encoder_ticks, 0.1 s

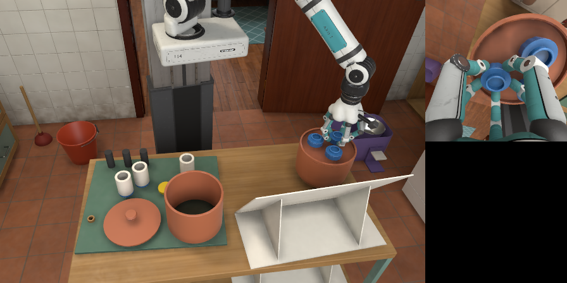R joints -40 52 80 0 48 166, 541 407 157, -1 0 -100, -59 -81 0, 47, tips 0 -31 146, 29 -10 146, 18 25 146, -19 25 146, -30 -11 147. Torso joints 855. Base. Camera 1265 -246 922, -71 21 -67, 28 96 1
1593,2634,2962,2053,2596,3935,47,0,-31,146,29,-10,146,18,25,146,-19,25,146,-30,-11,147,855,0,0,2048

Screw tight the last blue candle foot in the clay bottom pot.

1593,2633,2963,2053,2597,3958,45,0,-32,146,30,-10,146,19,25,146,-19,26,146,-31,-11,147,855,0,0,2048
